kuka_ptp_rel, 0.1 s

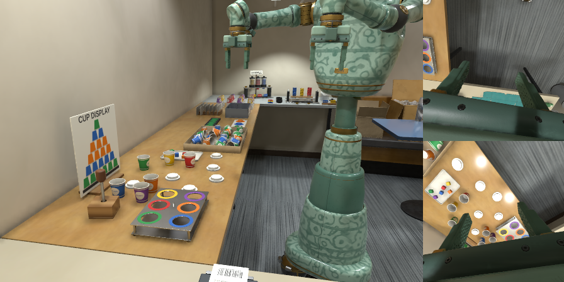R joints 78 42 -76 75 117 -114 67, 531 -301 469, 1 0 -100, -5 100 0, 78. L joints 72 -2 -38 42 85 -132 101, 586 93 478, 1 -1 -100, -43 90 -1, 78. Torso joints 628. Base. Camera 1591 459 518, -73 -62 -28, -65 76 -1

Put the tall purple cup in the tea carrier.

L: PTP_REL {A1 -0.02, A2 0.01, A3 0.00, A4 0.06, A5 0.03, A6 -0.05, A7 0.05}
SET_base({forward 7.2, left 3.4, turn_left -0.70})
